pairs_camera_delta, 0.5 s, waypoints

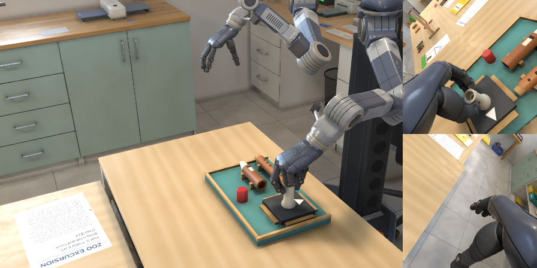R 72 -239 1665, 6 88 47, -93 22 -30, 96, tips 15 -12 123, 21 106 124, 4 106 125, -13 107 122, -28 104 102. L 223 133 1208, 4 87 50, 99 -11 12, 22, tips 15 -28 125, 24 -65 126, 6 -66 125, -10 -42 56, -22 -42 51. Base. Camera 1585, -5 -88 -47

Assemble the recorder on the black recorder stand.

R: position x=+0 y=+0 z=+0 rotation rx=-0.1 ry=+0.0 rz=+0.0 | L: position x=+0 y=+1 z=+0 grip=+10 thumb thumb_x=+0 thumb_y=+5 thumb_z=+0 index index_x=+0 index_y=-5 index_z=+0 middle middle_x=+0 middle_y=-5 middle_z=+0 ring ring_x=+0 ring_y=+1 ring_z=+6 little little_x=+0 little_y=+2 little_z=+5 | base forward=+0 left=+0 turn_left=+0.0
